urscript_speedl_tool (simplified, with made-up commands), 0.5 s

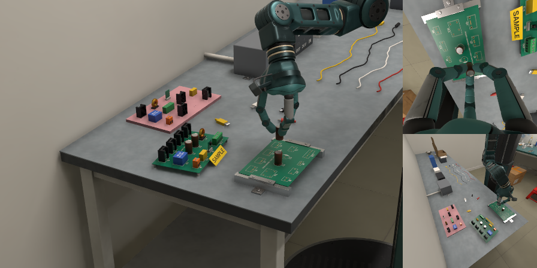R 151 670 1290, -3 100 -2, -26 1 97, 13, tips 0 -14 152, 13 8 154, -13 8 154. Base. Camera 763, -2 47 88, 100 4 0

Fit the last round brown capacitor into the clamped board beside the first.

speedl(in_tool([-0.013, -0.014, 0.060, -0.02, -0.04, 0.14]), a=5)
rq_move(254)
set_thumb([0.000, 0.000, 0.000])
set_index([0.000, 0.000, 0.000])
set_middle([0.000, 0.000, 0.000])
set_base([0.000, 0.000, 0.000])
